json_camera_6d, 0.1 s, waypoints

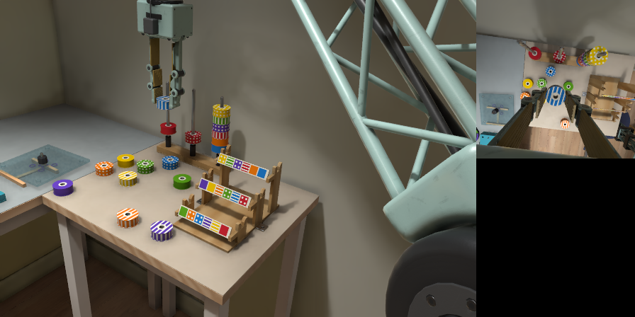R -196 -169 1096, -7 90 43, 83 29 -47, 50. Base. Camera 596, 7 -89 -44
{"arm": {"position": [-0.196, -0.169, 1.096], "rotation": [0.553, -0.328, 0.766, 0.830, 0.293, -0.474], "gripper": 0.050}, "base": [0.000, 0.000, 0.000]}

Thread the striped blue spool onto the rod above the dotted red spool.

{"arm": {"position": [-0.158, -0.220, 1.134], "rotation": [0.556, -0.339, 0.759, 0.829, 0.298, -0.473], "gripper": 0.045}, "base": [0.000, 0.000, 0.000]}
